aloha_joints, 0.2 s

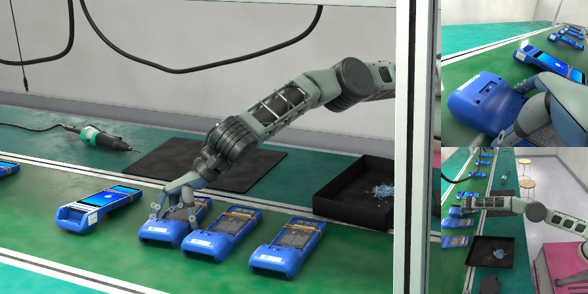R joints -65 74 36 26 -71 47 94, 605 893 765, -8 52 -85, 97 22 4, 79, tips 11 -6 105, 20 86 105, 6 86 106, -8 36 47, -18 35 43. Camera -224 2007 1496, 49 -78 -38, -86 -50 -8
[-1.141, 1.285, 0.636, 0.460, -1.233, 0.824, 1.639, 0.98, 0.011, -0.006, 0.105, 0.020, 0.086, 0.105, 0.006, 0.086, 0.106, -0.008, 0.036, 0.047, -0.018, 0.035, 0.043]

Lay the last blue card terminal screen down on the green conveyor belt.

[-1.133, 1.273, 0.633, 0.485, -1.235, 0.820, 1.651, 0.97, 0.012, -0.006, 0.105, 0.020, 0.086, 0.106, 0.006, 0.087, 0.106, -0.008, 0.035, 0.048, -0.018, 0.035, 0.043]
